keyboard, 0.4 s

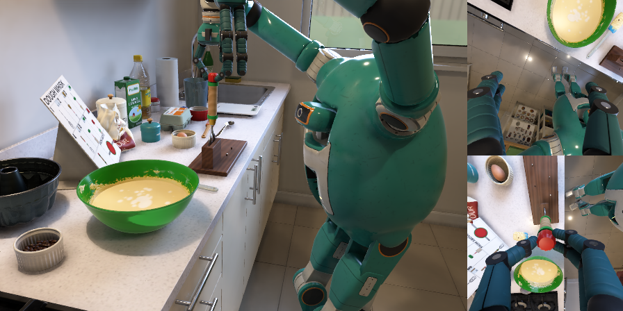R -57 200 1127, -1 100 1, 96 1 -28, 21, tips 0 -19 145, 12 19 146, -12 18 146. L -6 98 706, 0 100 -1, -15 1 99, 126, tips 0 75 145, 12 -74 147, -12 -74 147. Base. Camera 497, 1 37 93, 100 -2 0

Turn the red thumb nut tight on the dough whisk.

R> d1 w1 k1 e49 x15
